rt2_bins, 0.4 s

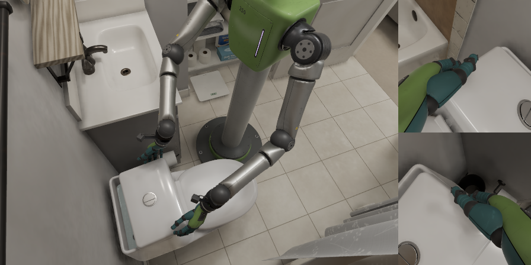R 660 89 328, 44 58 -68, 6 -78 -62, 15, tips 69 88 87, 31 112 119, 6 124 124, -19 117 118, -44 99 102. L 689 325 316, 37 -64 -67, -65 -70 31, 18, tips 69 -87 86, 30 -116 118, 4 -125 123, -21 -119 117, -43 -99 102. Camera 759 494 1364, -31 -36 -88, -79 61 3

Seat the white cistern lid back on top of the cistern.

0 148 122 129 134 124 121 254 128 128 128 127 131 127 128 128 128 128 127 128 128 128 128 153 125 127 128 126 125 248 128 128 128 128 128 128 128 128 128 128 128 128 128 128 128
